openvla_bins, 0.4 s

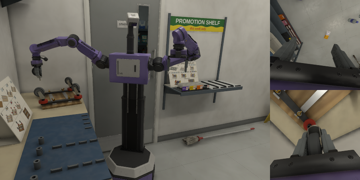R -833 -137 1625, 0 96 27, 0 27 -96, 35. L 262 -128 1170, -2 96 27, 98 7 -19, 94. Base. Camera 550, 2 -96 -27

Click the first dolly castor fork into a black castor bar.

110 156 151 128 128 128 0 128 128 128 128 128 128 255 128 128 128
